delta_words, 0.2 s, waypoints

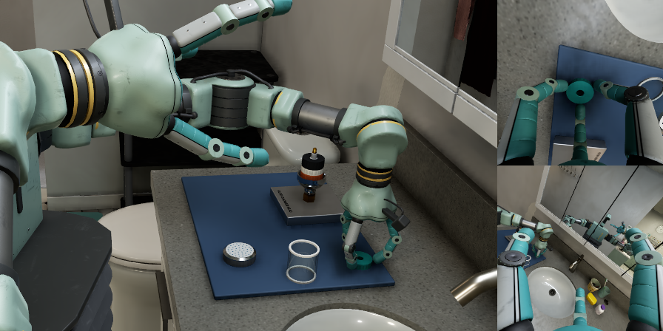R 1 188 597, 76 7 64, 64 1 -77, 142, tips 0 -82 147, 71 41 147, -71 41 147. L 243 647 1016, 0 100 0, -58 0 -82, 45, tips 0 32 146, 26 -15 145, -26 -15 145. Base. Camera 675, 3 43 90, 100 -6 0

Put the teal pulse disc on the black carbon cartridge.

R right 0 tipaway 0 L left 1 down 4 open 8t500502501i504498501m496497501 B500500500
